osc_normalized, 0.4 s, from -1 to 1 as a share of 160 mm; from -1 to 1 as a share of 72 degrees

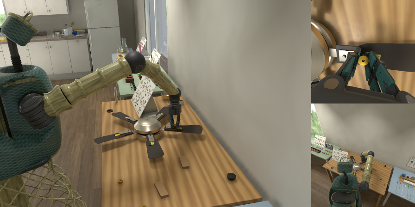R 911 -173 858, 0 0 -100, 58 -81 0, 23. Base. Camera -87 -1488 1708, 50 78 -39, 83 -55 -4

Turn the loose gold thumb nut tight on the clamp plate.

[-0.002, 0.002, -0.001, -0.001, 0.002, -0.690, 0.76, 0.000, 0.000, 0.000]
